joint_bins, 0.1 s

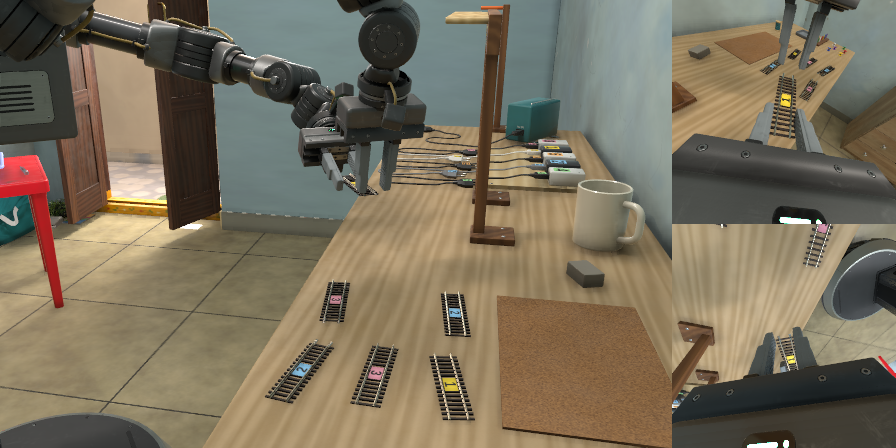R joints -43 133 16 108 -36 26 62, 486 -415 127, 4 22 -97, -99 17 0, 26. L joints 74 -13 -93 54 -24 25 -117, 506 -313 101, -18 -91 -38, -98 19 0, 29. Torso joints 658. Camera 24 -1162 376, 45 83 -33, 88 -47 0

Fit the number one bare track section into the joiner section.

131 121 121 124 126 129 121 59 128 128 128 128 128 128 128 0 128
